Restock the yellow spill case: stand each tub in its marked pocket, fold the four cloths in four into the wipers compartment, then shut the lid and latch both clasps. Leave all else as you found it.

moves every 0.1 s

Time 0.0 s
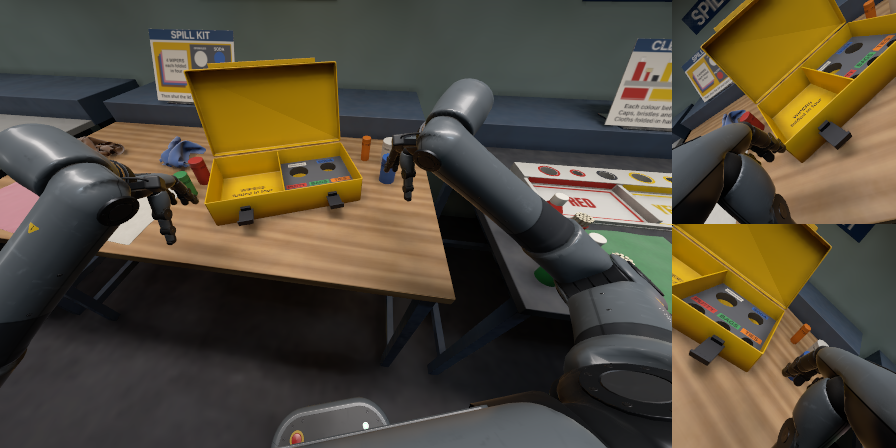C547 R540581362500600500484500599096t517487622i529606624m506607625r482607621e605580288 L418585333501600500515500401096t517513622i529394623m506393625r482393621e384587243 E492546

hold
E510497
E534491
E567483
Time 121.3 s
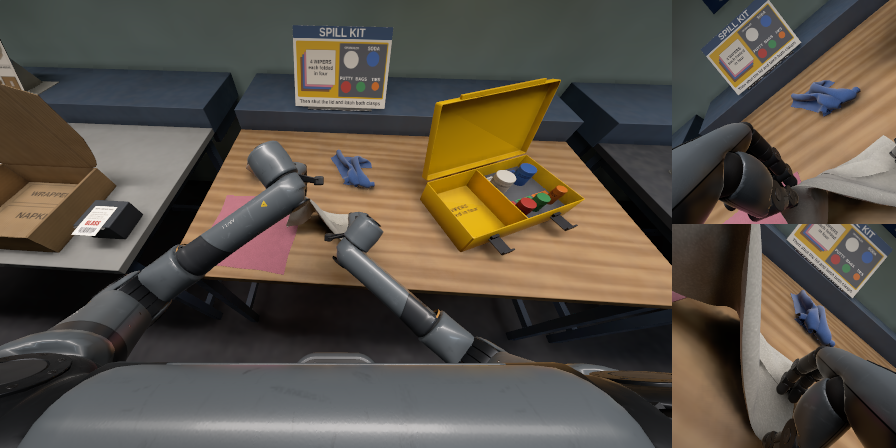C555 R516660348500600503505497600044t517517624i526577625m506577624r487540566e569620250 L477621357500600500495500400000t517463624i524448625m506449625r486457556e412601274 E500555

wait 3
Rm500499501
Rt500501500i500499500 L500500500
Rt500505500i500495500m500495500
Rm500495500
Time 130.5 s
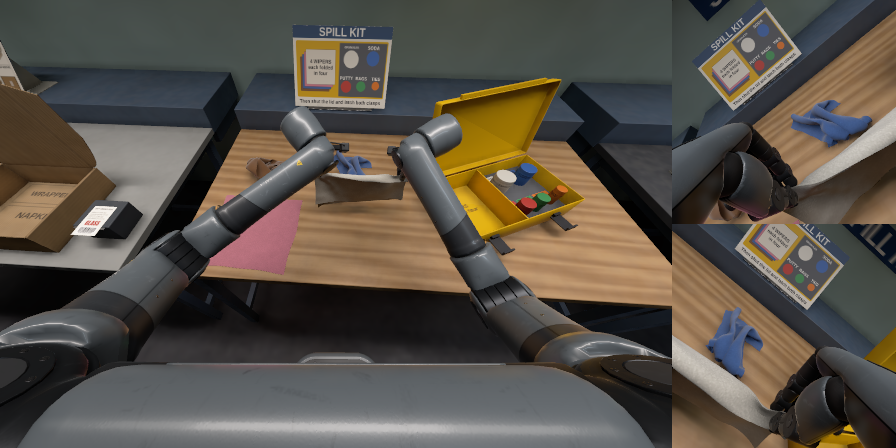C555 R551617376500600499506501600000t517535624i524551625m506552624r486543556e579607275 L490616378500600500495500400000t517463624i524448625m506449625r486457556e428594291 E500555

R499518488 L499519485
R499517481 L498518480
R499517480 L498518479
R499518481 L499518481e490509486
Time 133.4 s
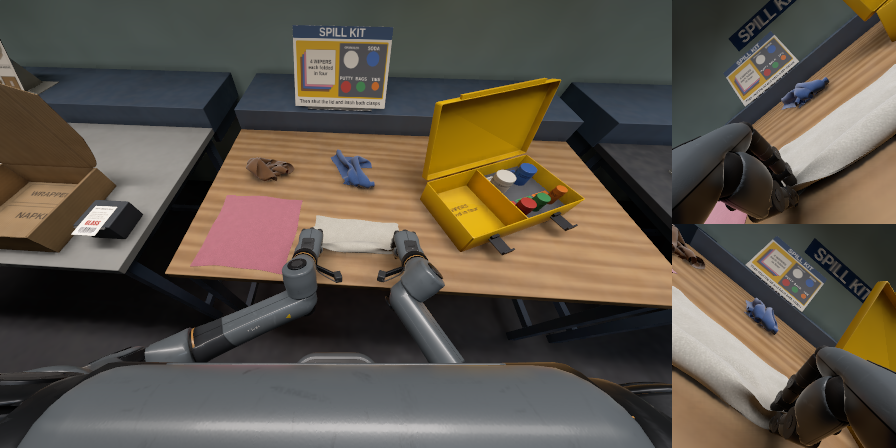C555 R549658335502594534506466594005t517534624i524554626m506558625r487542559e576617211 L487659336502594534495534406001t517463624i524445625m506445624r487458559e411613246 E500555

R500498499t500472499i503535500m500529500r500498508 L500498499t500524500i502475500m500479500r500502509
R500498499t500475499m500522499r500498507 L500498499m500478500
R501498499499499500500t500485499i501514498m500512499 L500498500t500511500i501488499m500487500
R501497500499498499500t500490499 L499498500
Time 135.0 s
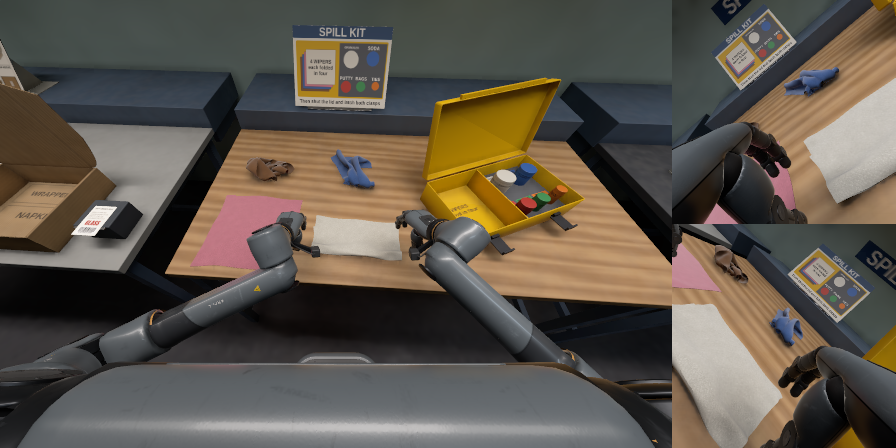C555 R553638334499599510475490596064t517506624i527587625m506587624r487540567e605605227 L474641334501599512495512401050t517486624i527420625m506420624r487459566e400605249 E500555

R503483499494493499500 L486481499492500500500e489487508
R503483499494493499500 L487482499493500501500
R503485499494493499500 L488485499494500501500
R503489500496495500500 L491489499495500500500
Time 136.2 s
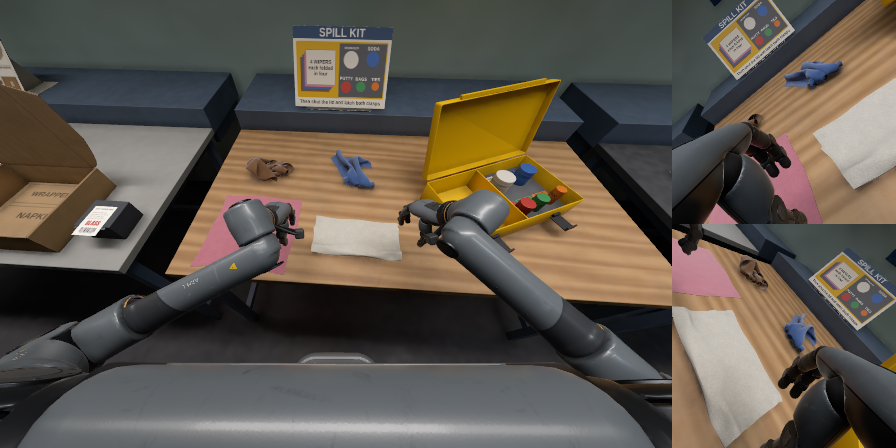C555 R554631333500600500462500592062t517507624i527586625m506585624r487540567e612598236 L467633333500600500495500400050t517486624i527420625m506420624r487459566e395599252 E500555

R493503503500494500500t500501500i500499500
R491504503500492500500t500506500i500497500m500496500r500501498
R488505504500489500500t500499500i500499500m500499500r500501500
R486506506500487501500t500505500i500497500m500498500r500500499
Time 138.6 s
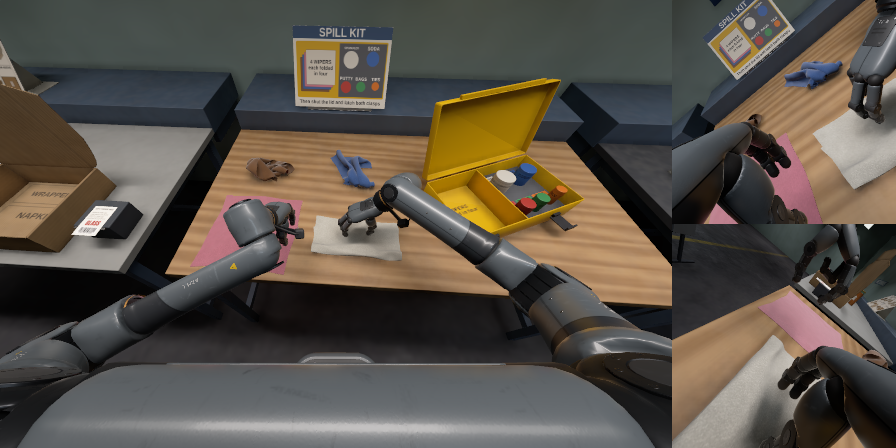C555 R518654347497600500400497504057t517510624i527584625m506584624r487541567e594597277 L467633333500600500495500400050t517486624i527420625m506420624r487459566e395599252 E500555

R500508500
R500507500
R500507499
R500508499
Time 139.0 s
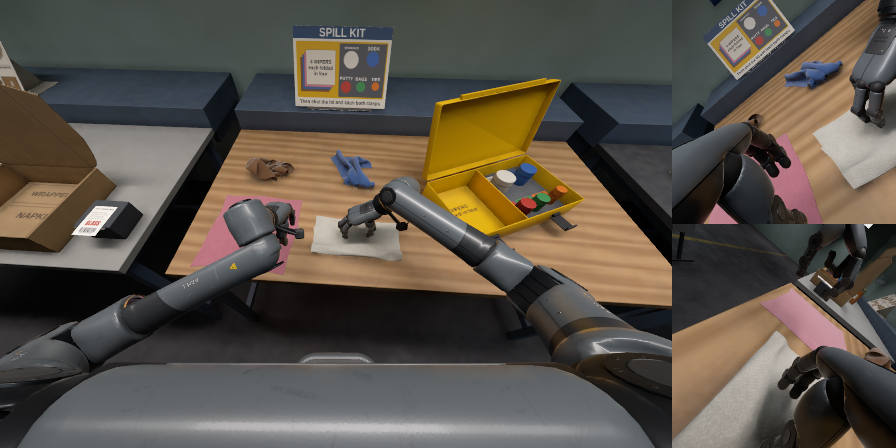C555 R518657347497600500400497504057t517510624i527584625m506584624r487541567e593598276 L467633333500600500495500400050t517486624i527420625m506420624r487459566e395599252 E500555

R500508500
R500507500
R500507500
R500506500
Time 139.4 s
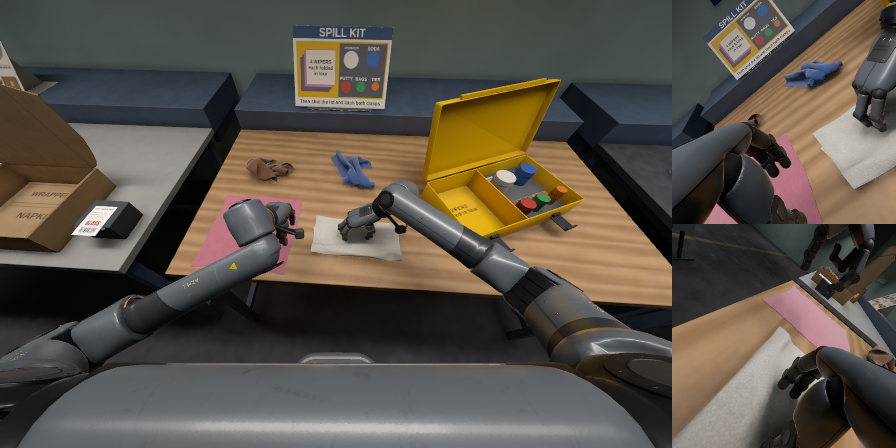C555 R518660347497600500400497504057t517510624i527584625m506584624r487541567e592599276 L467633333500600500495500400050t517486624i527420625m506420624r487459566e395599252 E500555

R500503500
hold
hold
Rt500502500i500498500m500497500
R501503500t500504500i500495500m500495500
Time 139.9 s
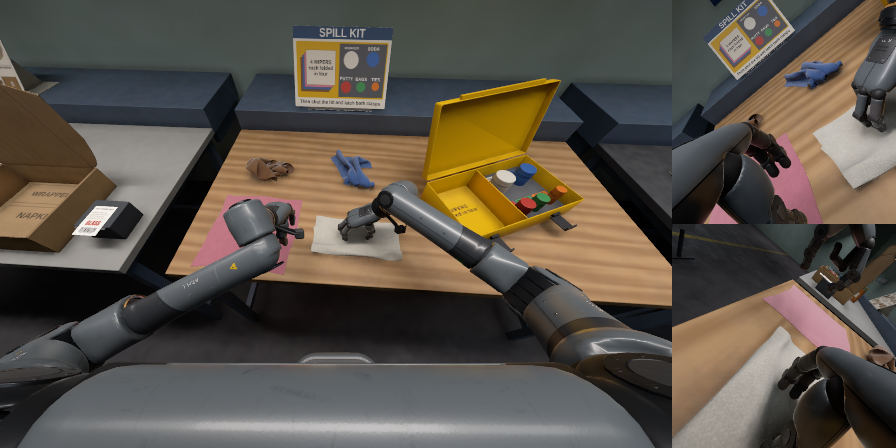C555 R518660348498600500400498504056t517510624i527583625m506582624r487541567e592599277 L467633333500600500495500400050t517486624i527420625m506420624r487459566e395599252 E500555

Rm500495500
Rt500504500i500495500m500495500
Ri500495500m500495500
Rt500504500i500495500m500495500
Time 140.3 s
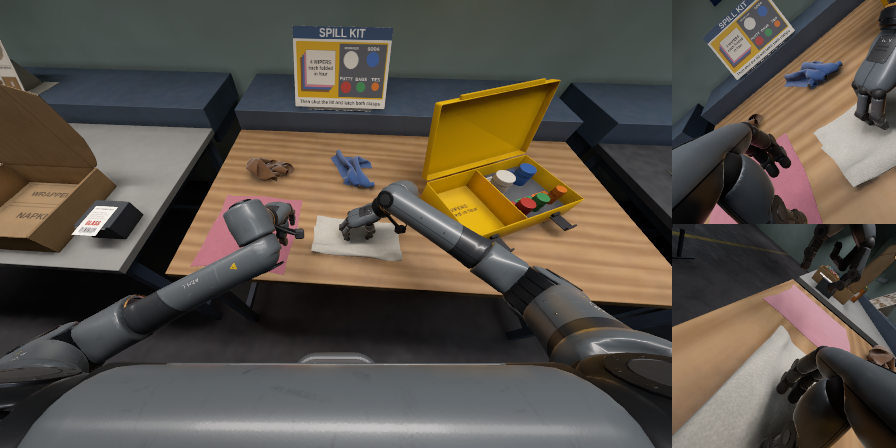C555 R518660348498600500400498504049t517511624i526576625m506576625r487541567e592599277 L467633333500600500495500400050t517486624i527420625m506420624r487459566e395599252 E500555

Rt500499500i499495500m500495500
Ri499495500m500495500
Ri499494500m500495500
Ri499494500m500495500
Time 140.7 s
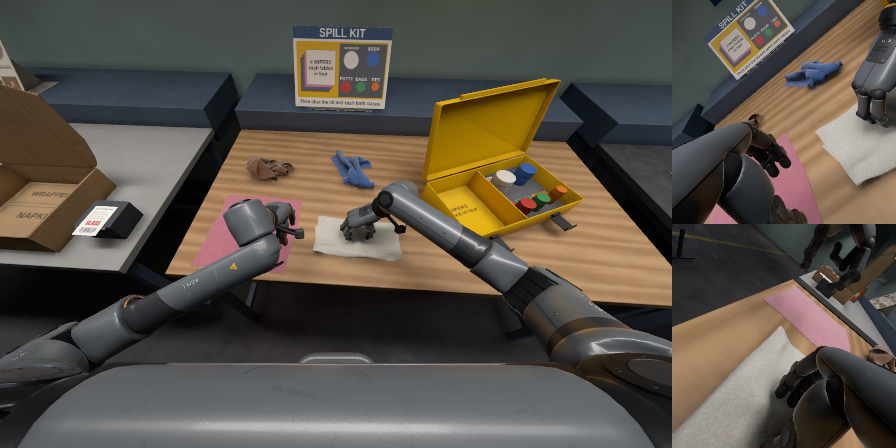C555 R518660348498600500400498504044t517510624i526570625m506570625r487541567e592599277 L467633333500600500495500400050t517486624i527420625m506420624r487459566e395599252 E500555

Ri499494500m500495500
Ri499494500m500495500
Ri499494500m500495500
Ri499493500m500495500
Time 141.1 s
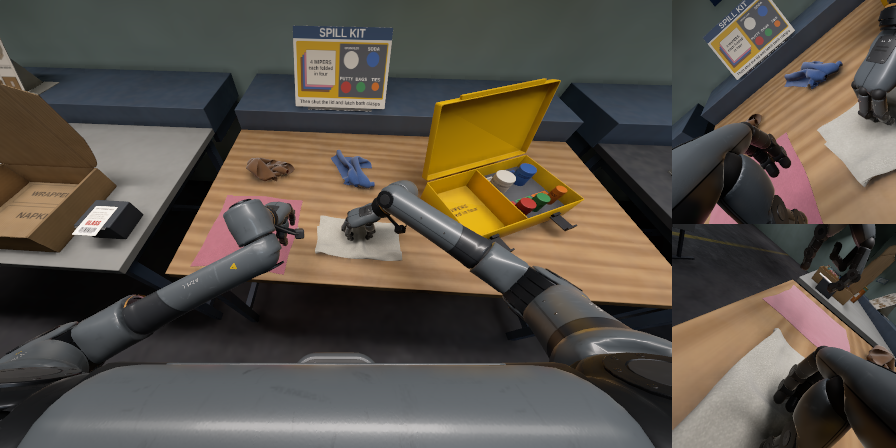C555 R518660348498600500400498504037t517510624i525563625m506564625r487541567e592599277 L467633333500600500495500400050t517486624i527420625m506420624r487459566e395599252 E500555

Ri499493500m500495500
Ri499493499m500495500
Ri499492499m500495500
Ri499493500m500495500
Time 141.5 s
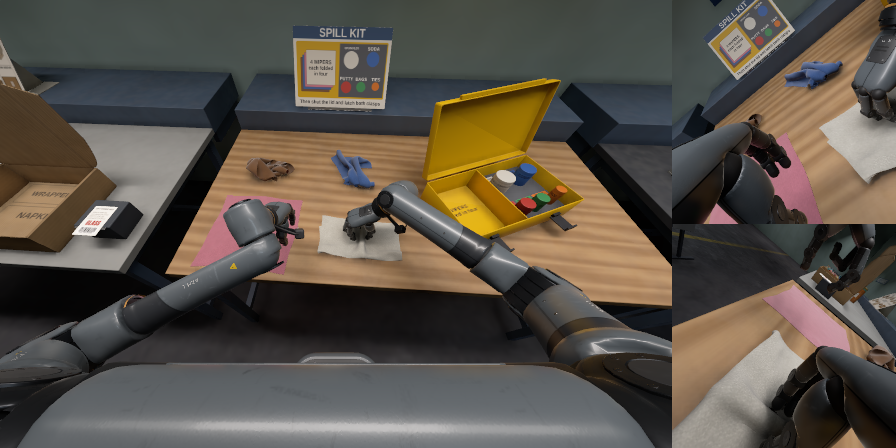C555 R518660348498600500400498504029t517510624i524554625m506557625r487541567e592599277 L467633333500600500495500400050t517486624i527420625m506420624r487459566e395599252 E500555

Ri499494500m500495500
Ri499494499m500495500
Rm500495500
Rm500495500
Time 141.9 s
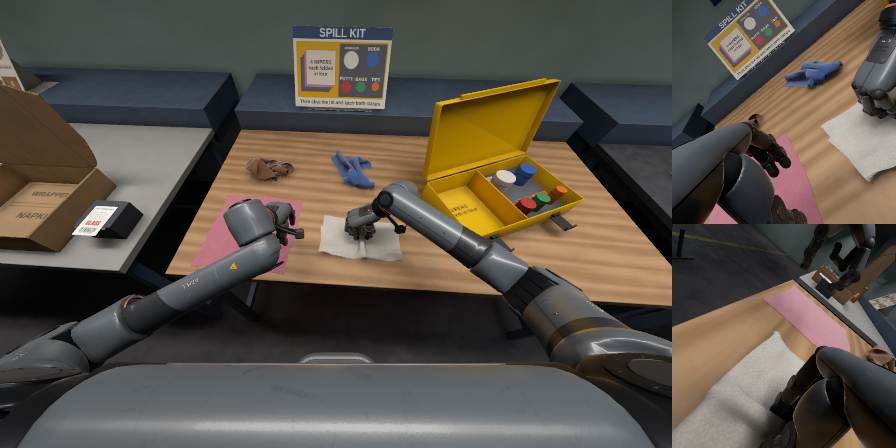C555 R518660348498600500400498504022t517510624i523547624m506551625r487541567e592599277 L467633333500600500495500400050t517486624i527420625m506420624r487459566e395599252 E500555

Rt500509500i500499500m500499500
Rt500514499i500499499m500498498r500500499
Rt500518499i500497499m500496498r500500497
Rt500515498i500497499
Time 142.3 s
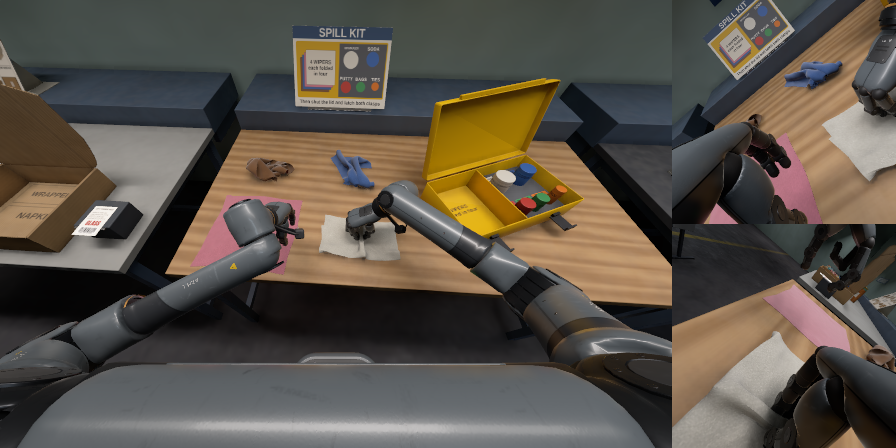C555 R518660348498600500400498504010t517520623i523545623m506548623r487541566e592599277 L467633333500600500495500400050t517486624i527420625m506420624r487459566e395599253 E500555

Rt501511498m500496499r500500497
Rt501509498m500496499r500500497
Rr500500497
Rt501507499r500500497
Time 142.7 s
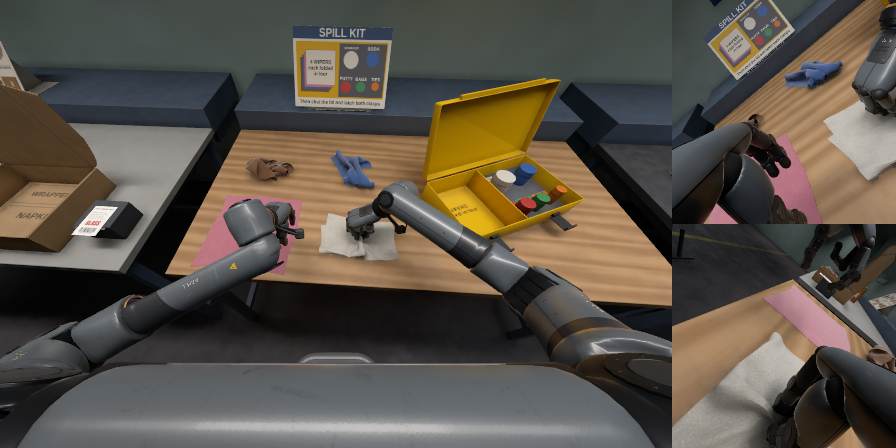C555 R518660348498600500400498504003t517526623i523545623m506544623r487541561e592599277 L467633333500600500495500400050t517486624i527420625m506420624r487459566e395599252 E500555

Rr500500497
hold
Rt501508499r500501497
hold
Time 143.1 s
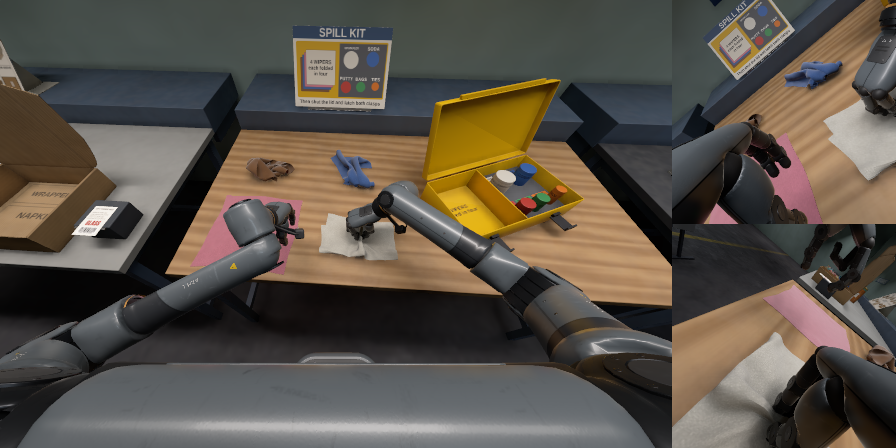C555 R518660348498600500400498504003t516526623i523545623m506544623r487541558e592599277 L467633333500600500495500400050t517486624i527420625m506420624r487459566e395599252 E500555

hold
Rr500501499
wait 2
R500499500t501510498i500496499
R500496500t502516496i499494497m500495497r500500501
R500493500t502516496i499493497m500494497
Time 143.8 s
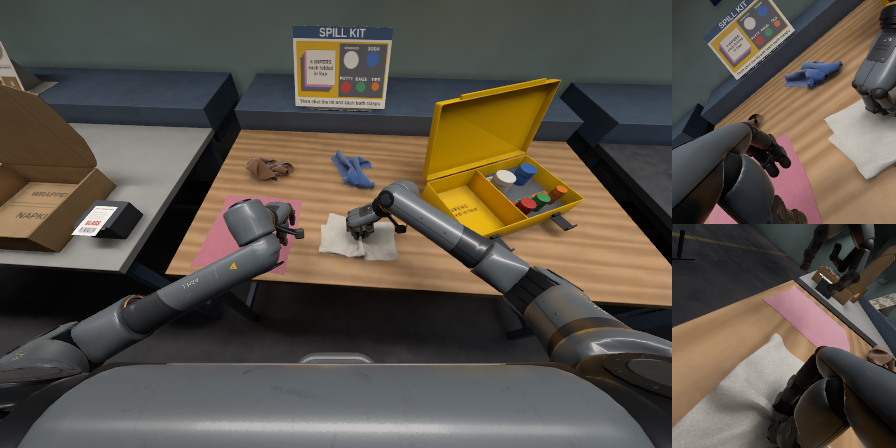C555 R518660347498600500400498504001t516527623i523546623m506544623r486543556e592599276 L467633333500600500495500400050t517486624i527420625m506420624r487459566e395599252 E500555

R500492500
R500491500r500500499
R500491500t502516496
R500491500
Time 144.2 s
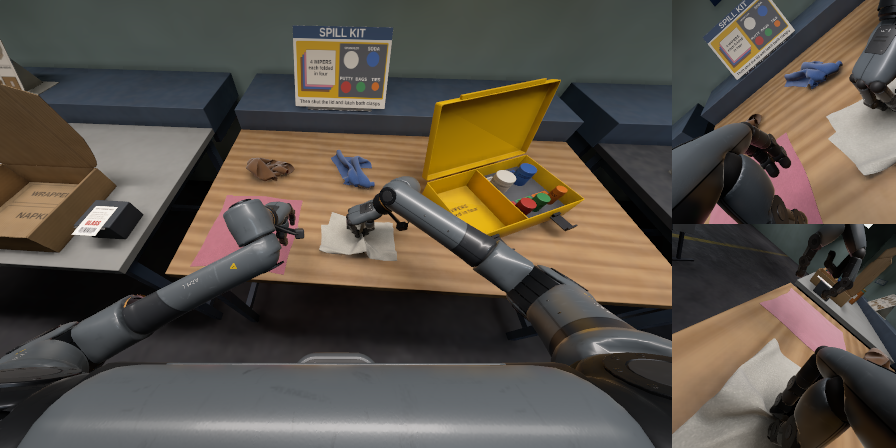C555 R518656347497600500400497504000t516528623i523545623m506545623r486543556e593598276 L467633333500600500495500400050t517486624i527420625m506420624r487459566e395599252 E500555

R500491499m500494496
R499489499
R499487500
R500485501
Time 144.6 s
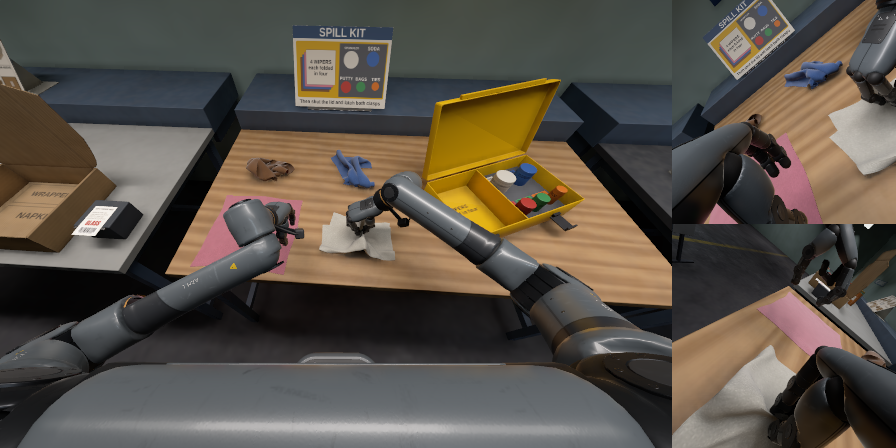C555 R518652347497600500400497504000t516528623i523545623m506545623r486543556e595597277 L467633333500600500495500400050t517486624i527420625m506420624r487459566e395599252 E500555

R501486500
R501488500
R500490500
R499494500
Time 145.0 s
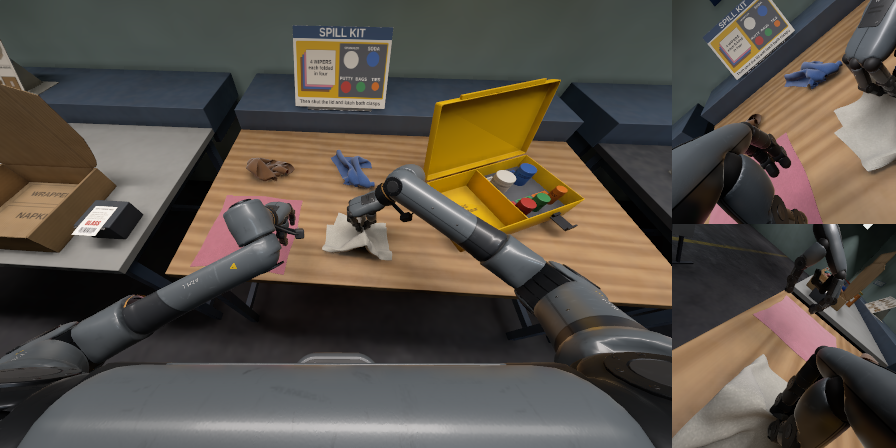C555 R518646347497600500400497504000t516528623i523545623m506545623r486543556e596596277 L467633333500600500495500400050t517486624i527420625m506420624r487459566e395599252 E500555

hold
R500500500
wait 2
R500499500
R500495500500501500500
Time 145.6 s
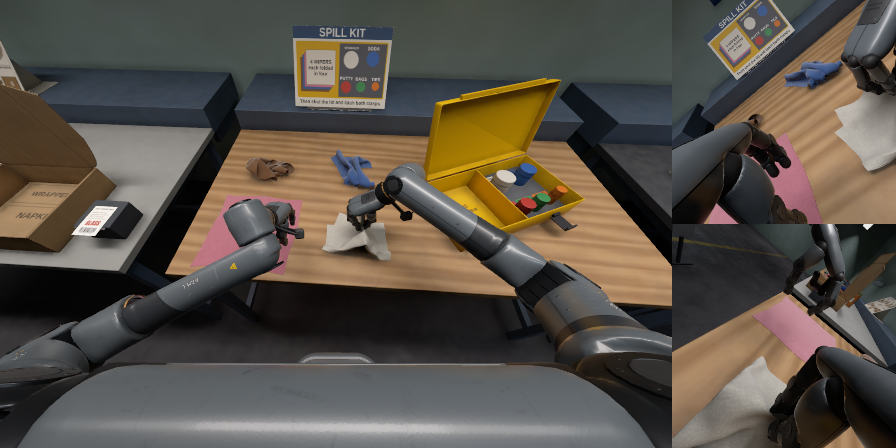C555 R518645347497600500400497504000t516528623i523545623m506545623r486543556e596595277 L467633333500600500495500400050t517486624i527420625m506420624r487459566e395599252 E500555

R501490500
R502485500500502500500
R502481500500503499500
R501480499500503499500
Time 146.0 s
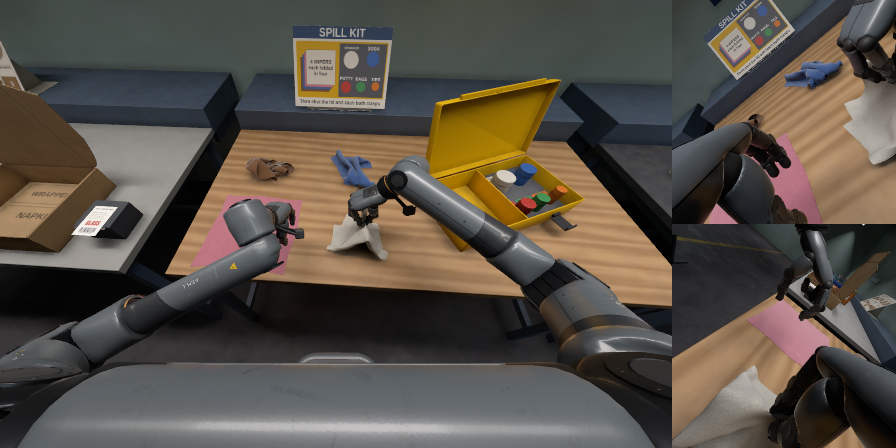C555 R519638347498600500400498508000t516528623i523545623m506545623r486543556e598594277 L467633333500600500495500400050t517486624i527420625m506420624r487459566e395599252 E500555

R501479499500503500500
R502479500500504500500
R502479500500503499500
R501479500500503499500
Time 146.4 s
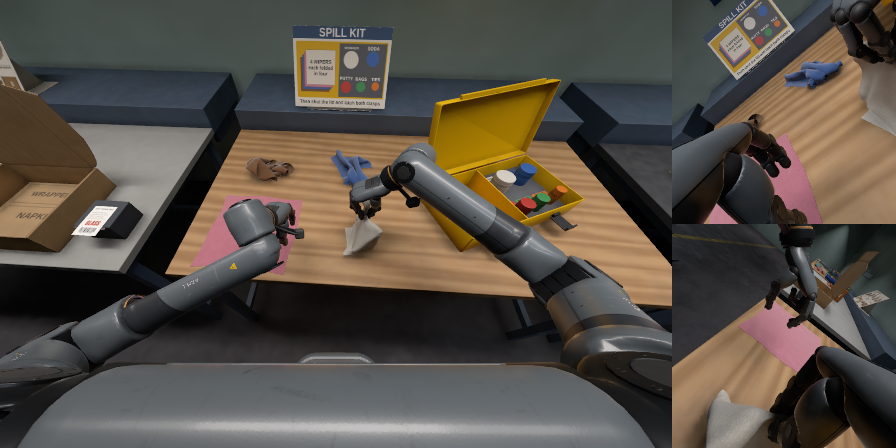C555 R520630347499600500401499512000t516528623i523545623m506545623r486543556e600591278 L467633333500600500495500400050t517486624i527420625m506420624r487459566e395599252 E500555

R501479500500503500500
R502479500499503500500
R501479500499503499500
R501479500500503499500
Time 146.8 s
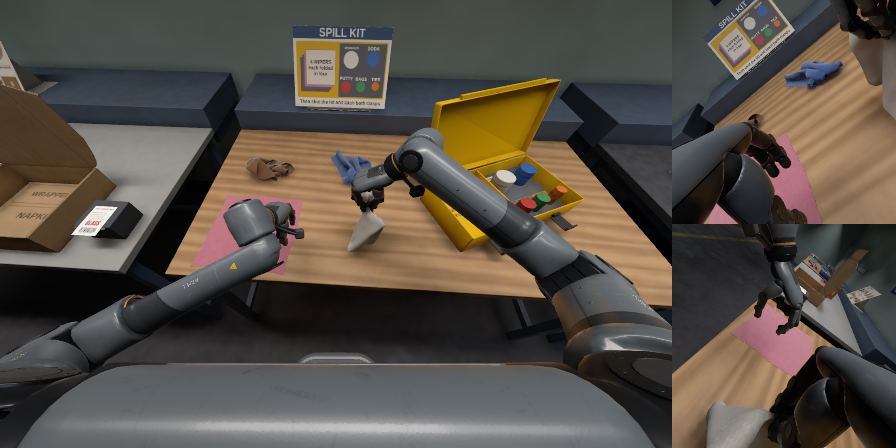C555 R520620347499600500401499517000t516528623i523545623m506545623r486543556e601589279 L467633333500600500495500400050t517486624i527420625m506420624r487459566e395599252 E500555

R501479500500503500500
R502479500500503500500
R502480500500503500500
R501484500500503499500
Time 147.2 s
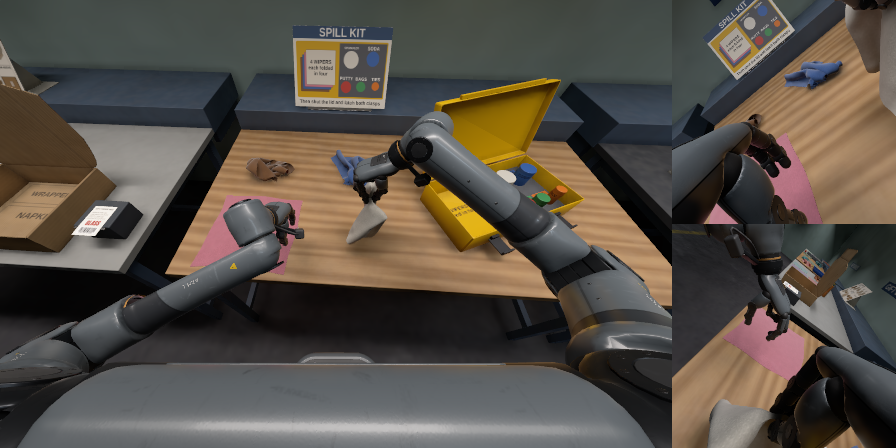C555 R521611347500600500402500522000t516528623i523545623m506545623r486543556e603586280 L467633333500600500495500400050t517486624i527420625m506420624r487459566e395599252 E500555

R500489500
R500494500
hold
hold
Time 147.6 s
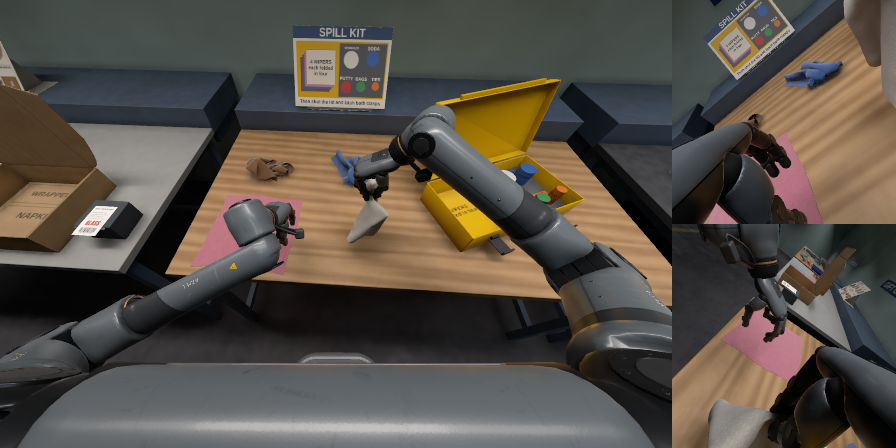C555 R521609347500600500403500522000t516528623i523545623m506545623r486543556e603585281 L467633333500600500495500400050t517486624i527420625m506420624r487459566e395599252 E500555

hold
hold
hold
hold
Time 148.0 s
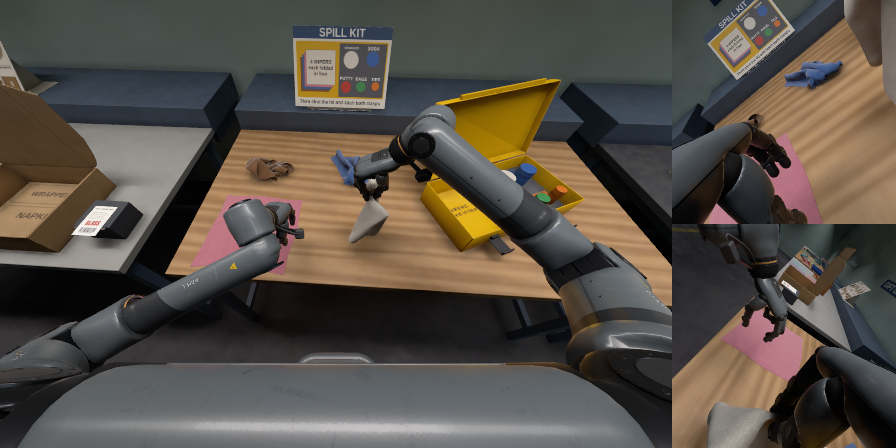C555 R521609347500600500403500522000t516528623i523545623m506545623r486543556e603585281 L467633333500600500495500400050t517486624i527420625m506420624r487459566e395599252 E500555

hold
hold
hold
hold
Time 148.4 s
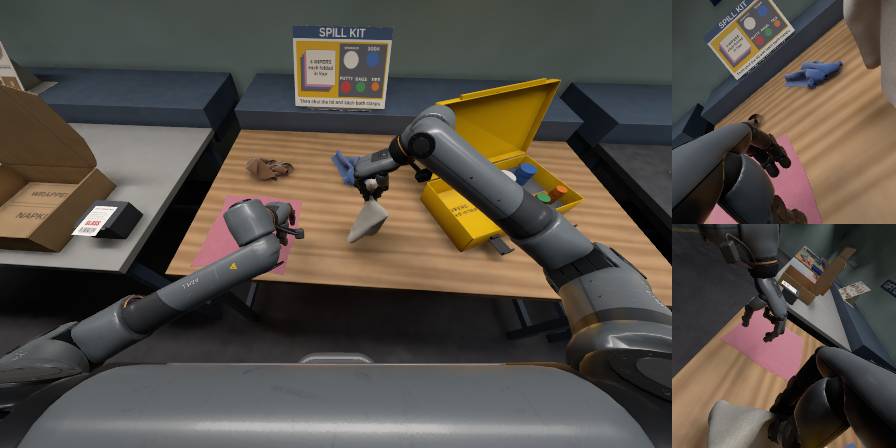C555 R521609347500600500403500522000t516528623i523545623m506545623r486543556e603585281 L467633333500600500495500400050t517486624i527420625m506420624r487459566e395599252 E500555

hold
hold
hold
hold
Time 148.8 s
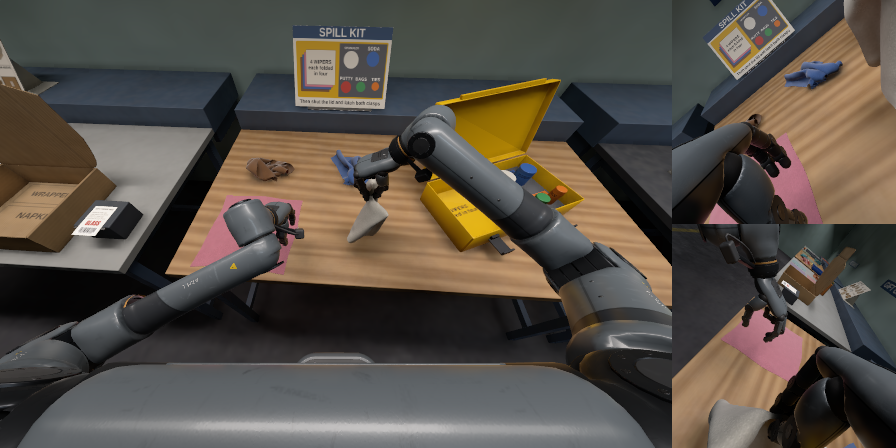C555 R521609347500600500403500522000t516528623i523545623m506545623r486543556e603585281 L467633333500600500495500400050t517486624i527420625m506420624r487459566e395599252 E500555

hold
hold
hold
hold
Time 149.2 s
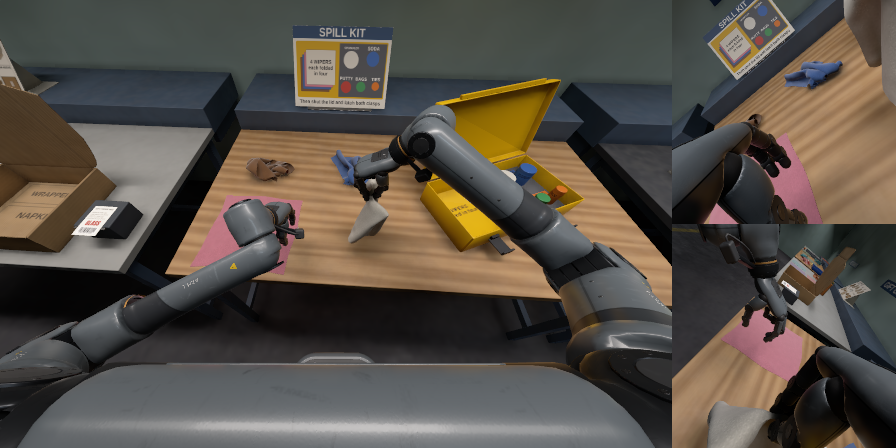C555 R521609347500600500403500522000t516528623i523545623m506545623r486543556e603585281 L467633333500600500495500400050t517486624i527420625m506420624r487459566e395599252 E500555

hold
hold
hold
hold
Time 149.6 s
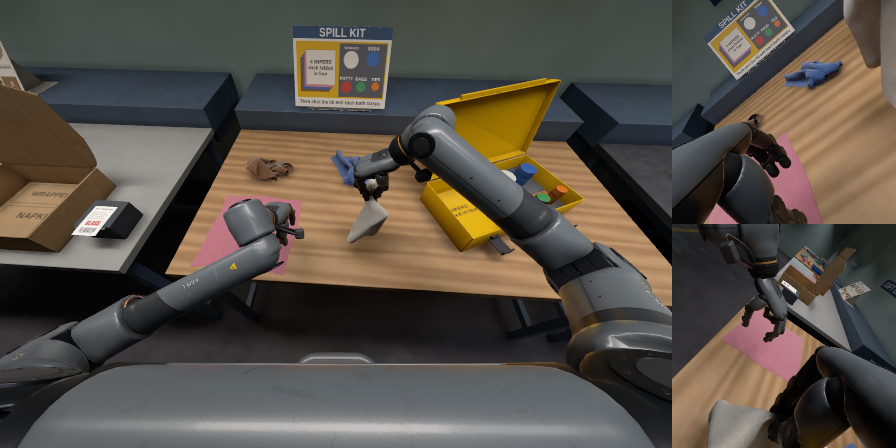C555 R521609347500600500403500522000t516528623i523545623m506545623r486543556e603585281 L467633333500600500495500400050t517486624i527420625m506420624r487459566e395599252 E500555

hold
hold
hold
hold
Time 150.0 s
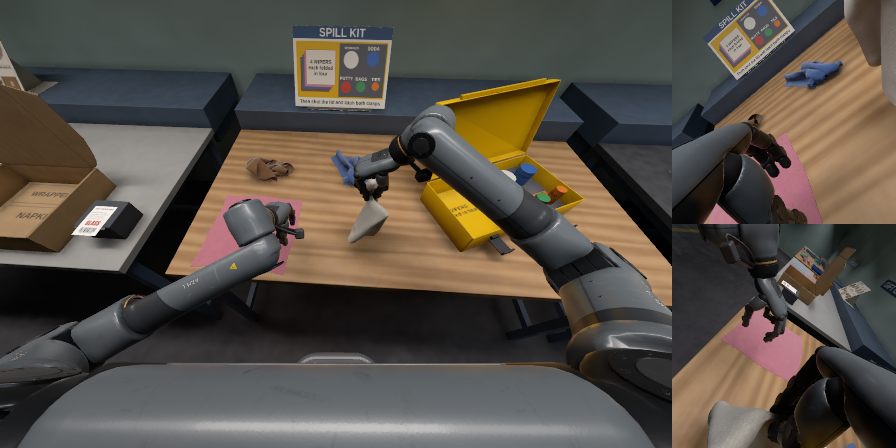C555 R521609347500600500403500522000t516528623i523545623m506545623r486543556e603585281 L467633333500600500495500400050t517486624i527420625m506420624r487459566e395599252 E500555

hold
R505498500500502501500
R510496501500504501500
R517493502501506501500
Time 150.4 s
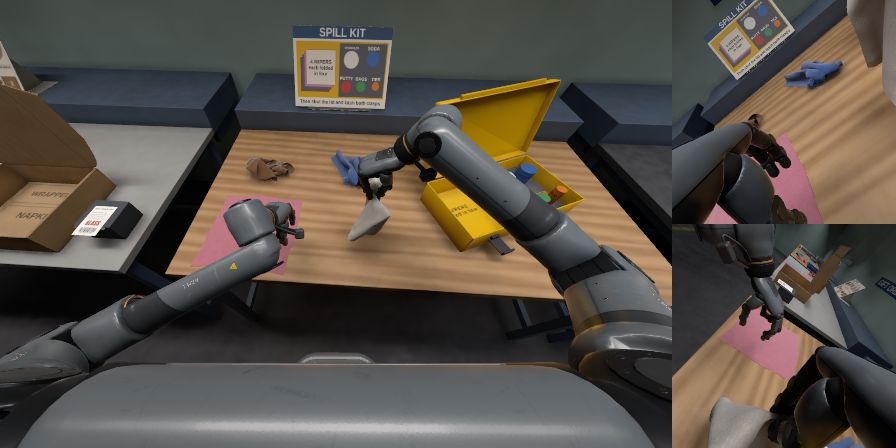C555 R523608347499600500403499525000t516528623i523545623m506545623r486543556e604585279 L467633333500600500495500400050t517486624i527420625m506420624r487459566e395599252 E500555

R523490502501508501500
R528488503501510502500
R531487504501511502500
R532487504501512502500
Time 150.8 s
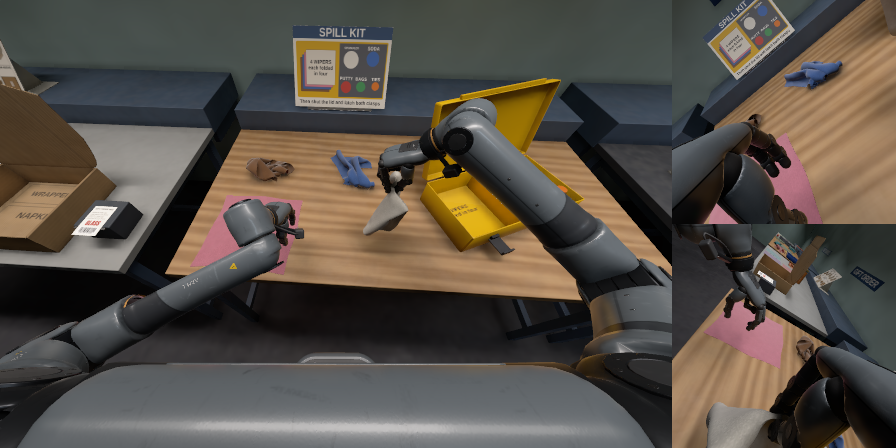C555 R535603349497600502408496539000t516528623i523545623m506545623r486543556e610583273 L467633333500600500495500400050t517486624i527420625m506420624r487459566e395599252 E500555

R532487504501512502500
R532488505501511502500
R533489507501511502500
R533490509501511502500
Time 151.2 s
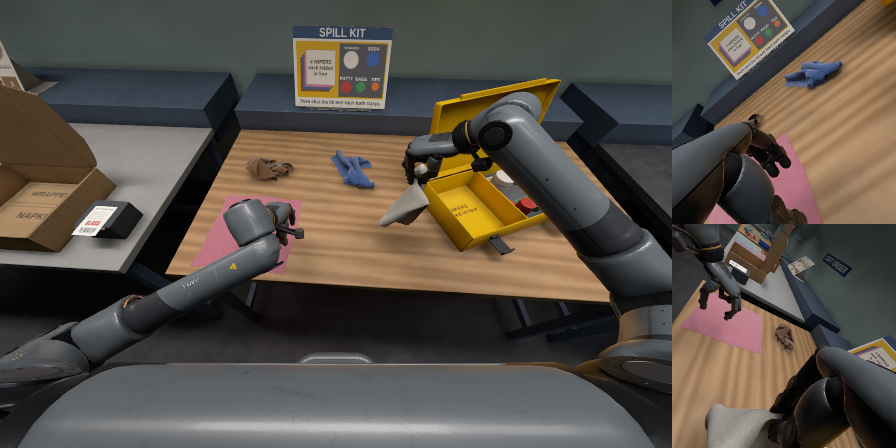C555 R551598352494600505417492556000t516528623i523545623m506545624r486543556e616580265 L467633333500600500495500400050t517486624i527420625m506420624r487459566e395599252 E500555

R533491510501511501500
R532494512501510501500
R532495514502510502500
R531497515502510502500
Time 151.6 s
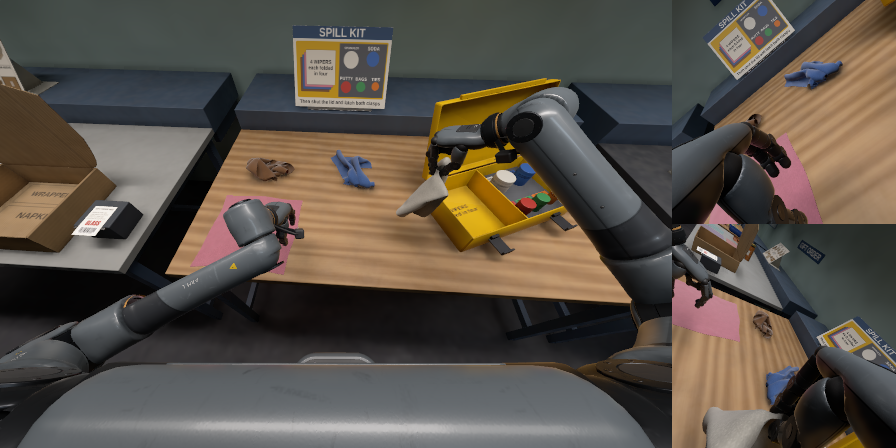C555 R564595358492599508427488568000t515528623i523545623m506545624r486543556e619579261 L467633333500600500495500400050t517486624i527420625m506420624r487459566e395599252 E500555

R531498517502509501500
R530499518502509501500
R530499519503509501500
R530500519503508501500
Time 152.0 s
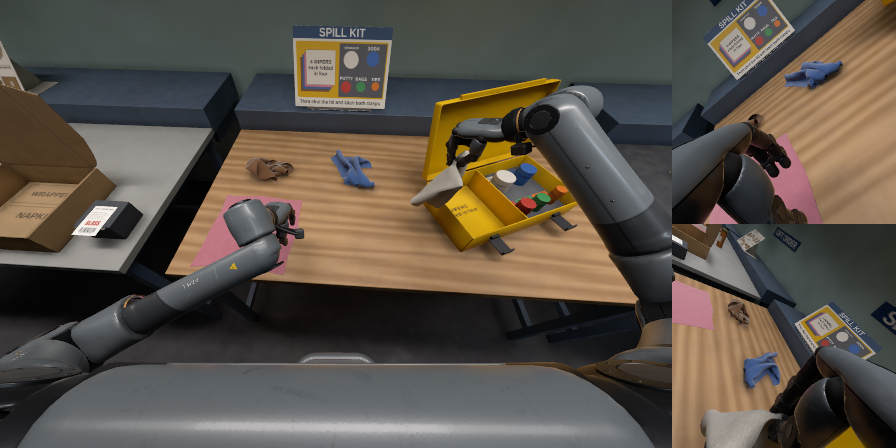C555 R578595366491599513437485576000t515528623i523545623m506545624r486543556e619578260 L467633333500600500495500400050t517486624i527420625m506420624r487459566e395599252 E500555

R529500518502508501500
R529500518502509501500
R529500519503509501500
R530500519503508501500
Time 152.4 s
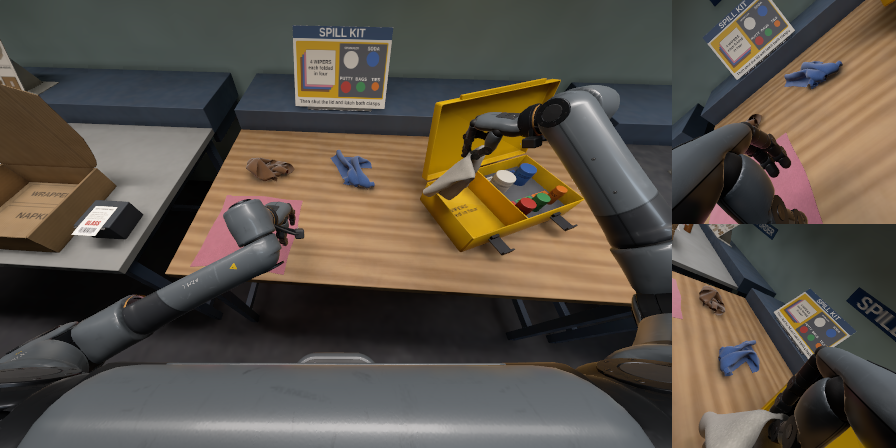C555 R590595374491598517447481583000t515528623i523545623m506545624r486543556e619578262 L467633333500600500495500400050t517486624i527420625m506420624r487459566e395599252 E500555

R530499518503508502500
R529499518502509502500
R529500519502509501500
R529502519503509501500
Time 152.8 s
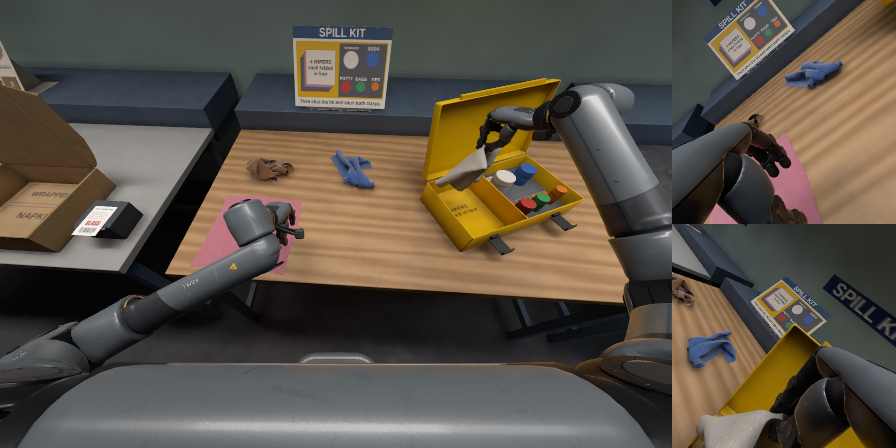C555 R603595382490597521459477588000t515529623i523545623m506545624r486543556e618577265 L467633333500600500495500400050t517486624i527420625m506420624r487459566e395599252 E500555

R527505517503508501500
R520513513502506500500
R513520509501504500500
R506521505501502500500
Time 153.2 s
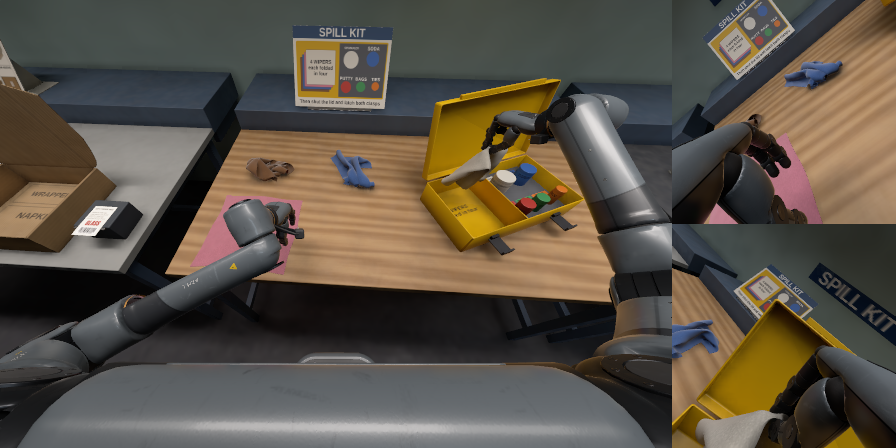C555 R611601388491597524466474591000t515529623i523545623m506545624r486543556e615579268 L467633333500600500495500400050t517486624i527420625m506420624r487459566e395599252 E500555

R501518503
R499517502
R499517502
R498515505
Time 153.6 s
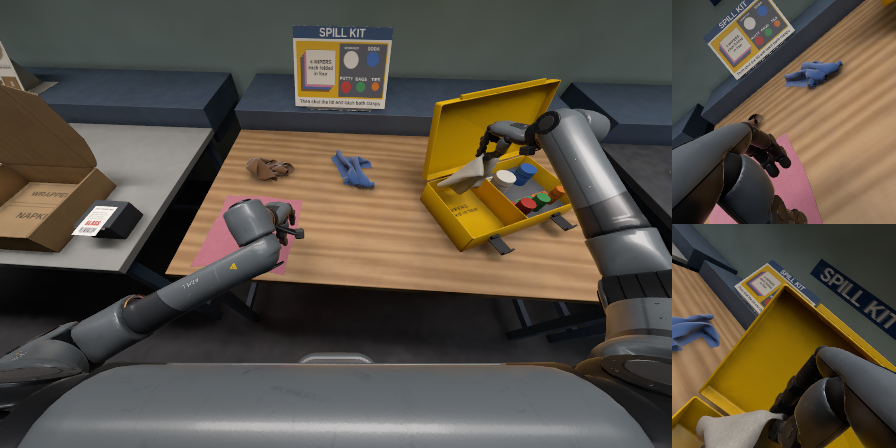C555 R611609389491597524466474591000t515529623i523545623m506545624r486543556e614581269 L467633333500600500495500400050t517486624i527420625m506420624r487459566e395599252 E500555

R497513508
R496511509
R496509508
R497508507
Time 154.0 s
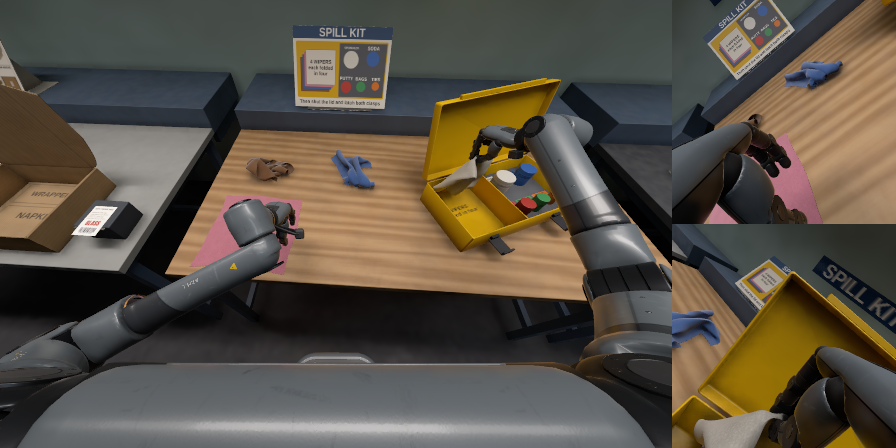C555 R609613393491597524466474591000t515529623i523545623m506545624r486543556e611583272 L467633333500600500495500400050t517486624i527420625m506420624r487459566e395599252 E500555

R498506506
R499503504
hold
hold
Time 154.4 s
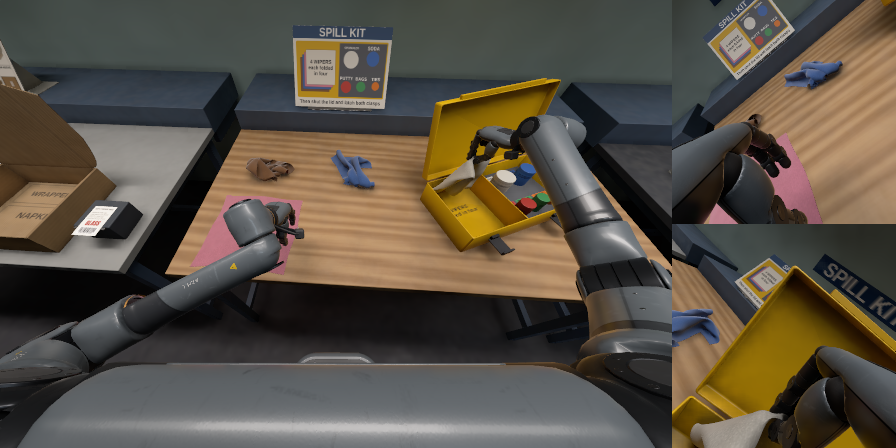C555 R609615394491597524466474591000t515529623i523545623m506545624r486543556e610583274 L467633333500600500495500400050t517486624i527420625m506420624r487459566e395599252 E500555

hold
hold
hold
hold
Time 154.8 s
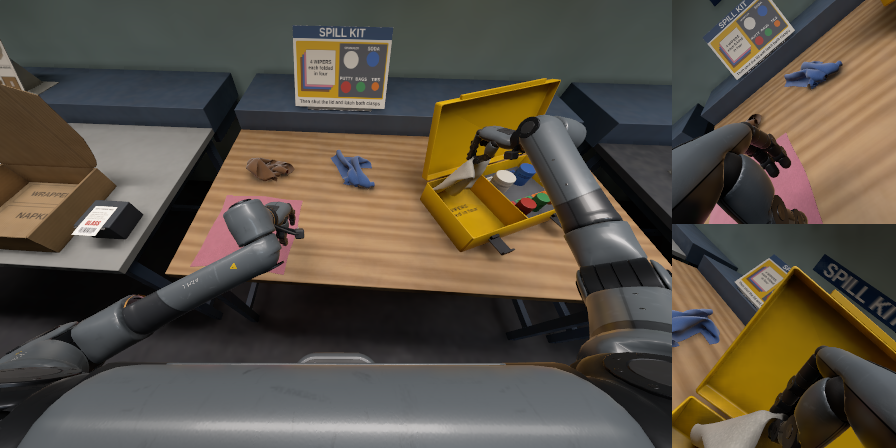C555 R609615394491597524466474591000t515529623i523545623m506545624r486543556e610583274 L467633333500600500495500400050t517486624i527420625m506420624r487459566e395599252 E500555

hold
hold
hold
hold
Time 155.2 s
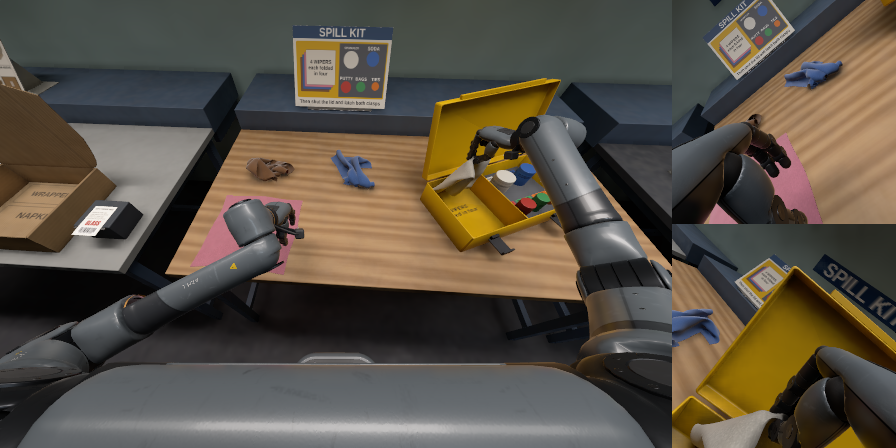C555 R609615394491597524466474591000t515529623i523545623m506545624r486543556e610583274 L467633333500600500495500400050t517486624i527420625m506420624r487459566e395599252 E500555

hold
R501504497
R502509494
R503513492
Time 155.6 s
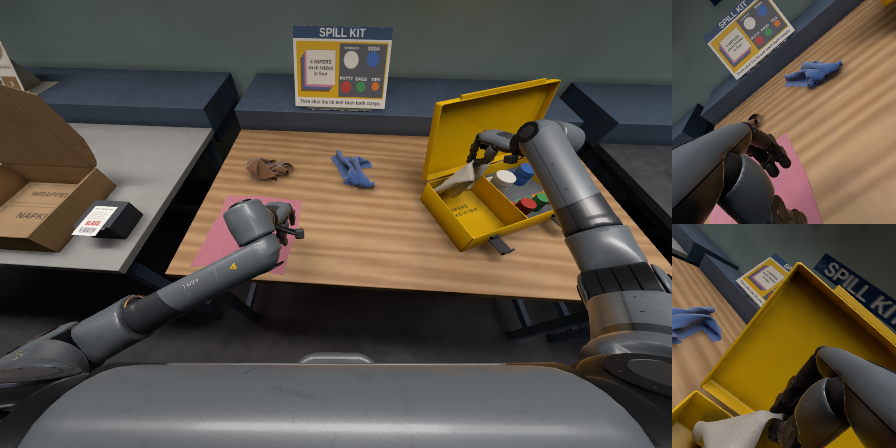C555 R610617392491597524466474591000t515529623i523545623m506545624r486543556e610584272 L467633333500600500495500400050t517486624i527420625m506420624r487459566e395599252 E500555

R503515490
R504516488
R504515488
R505515487
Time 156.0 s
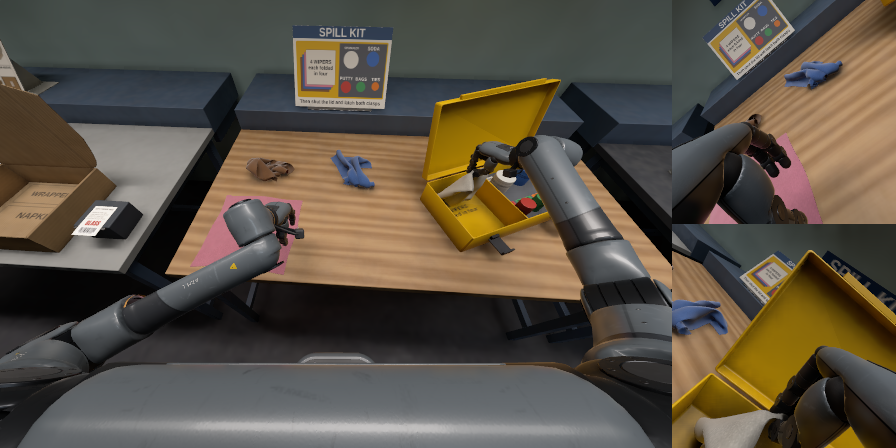C555 R611624388491597524466474591000t515529623i523545623m506545624r486543556e611587267 L467633333500600500495500400050t517486624i527420625m506420624r487459566e395599252 E500555

R505515487
R505514487
R505515487
R505515487e504503487
